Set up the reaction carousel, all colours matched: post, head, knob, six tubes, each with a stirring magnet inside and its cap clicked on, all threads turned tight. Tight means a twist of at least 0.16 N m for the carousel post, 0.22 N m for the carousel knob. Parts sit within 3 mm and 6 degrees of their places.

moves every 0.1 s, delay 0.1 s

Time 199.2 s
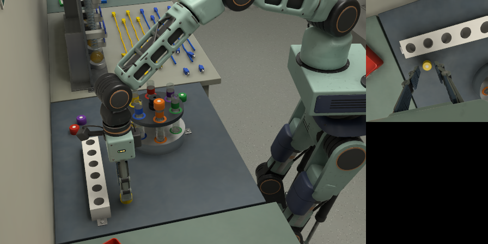C536 R462700454500600500475500597046e527584493

R500509500
hold
R500501500
R500500500500500500460
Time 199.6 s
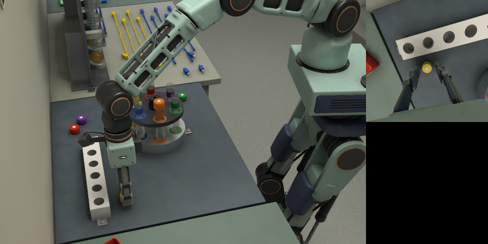C536 R462703454500600500475500597046e526586492

R500500500500500500460
R500500500500500500460
R500500500500500500461
hold
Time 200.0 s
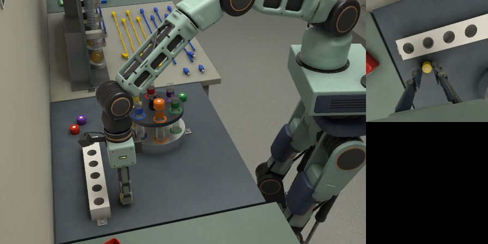C536 R462704454500600500475500597030e526586492

hold
hold
hold
R500493500
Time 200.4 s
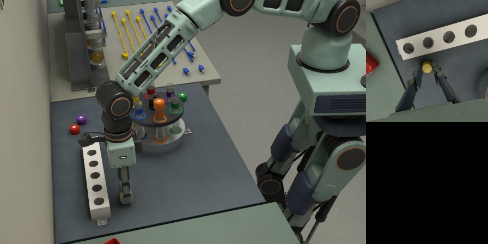C536 R462703454500600500475500597029e526586492

R500485501
R500472504
R501462508
R501454516
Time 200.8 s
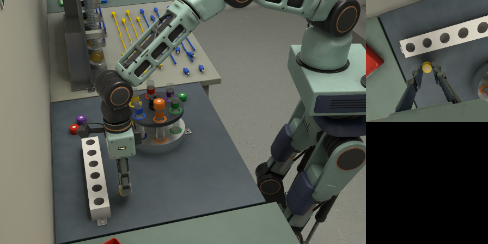C536 R462695455500600500475500597029e528582493

R501455524
R500458531
R501464536
R501469541
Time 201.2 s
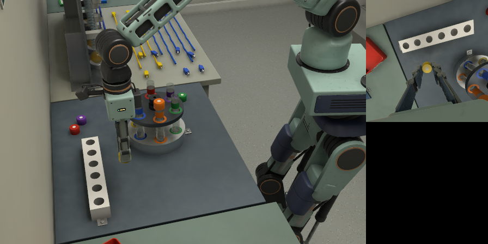C536 R462676466499600499475501597029e532567501

R501472545
R501477548
R501480550
R501484549
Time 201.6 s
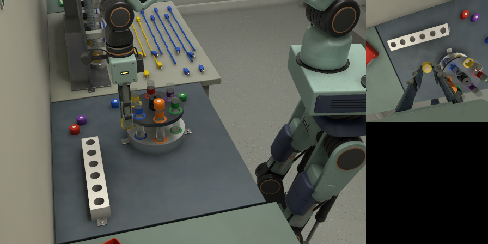C536 R463664486500600499475501597029e537556512

R501485551
R501487552
R501489550
R500495547
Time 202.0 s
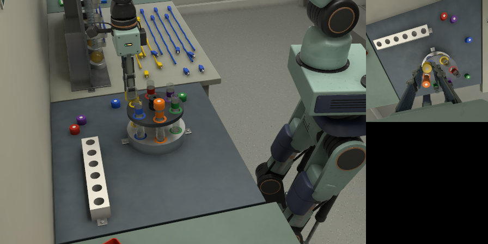C536 R463658508500600499475501597029e541549523

R500501542
R500507528
R500509513
R500507503
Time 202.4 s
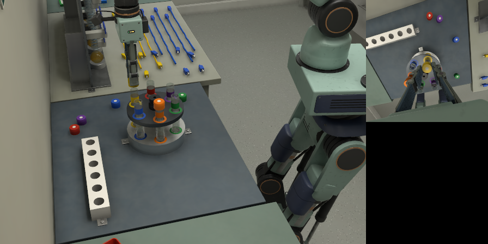C536 R464659523500600499475501597029e542548530

R500504501
hold
hold
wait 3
R500505499
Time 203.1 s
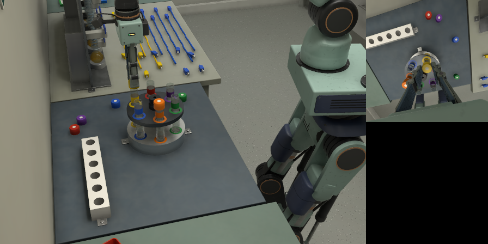C536 R464660524500600500475500597029e541548530

R500511499
R500516499
R501517499
R502517500
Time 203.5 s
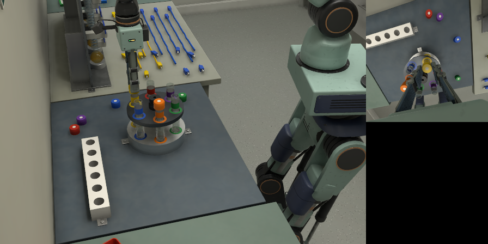C536 R464665524500600500475500597029e540550530

R503518500
R503520500
hold
hold
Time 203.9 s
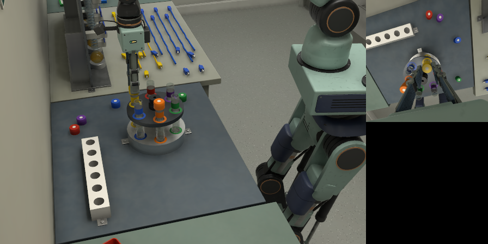C536 R464665524498600500475500597029e539550530

R502513500
R501507500
R500500500
R500495500
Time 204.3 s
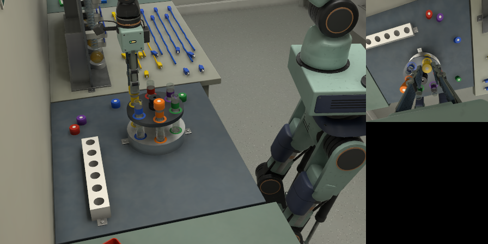C536 R463665524499600500475500597029e540550530

R500494500
R500496500
hold
hold
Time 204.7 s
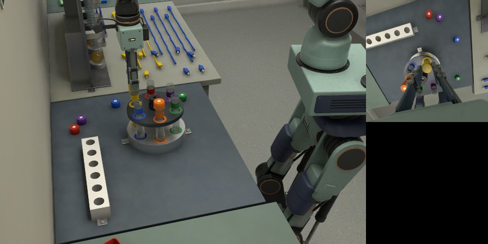C536 R463664524500600500475500597029e540550530

hold
R500502500
R500505500
R500505500
hold
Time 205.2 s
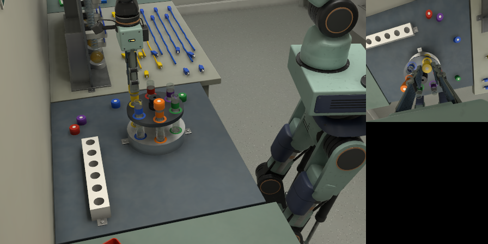C536 R463665524500600500475500597029e540550530

hold
R500500500500500500512
hold
hold
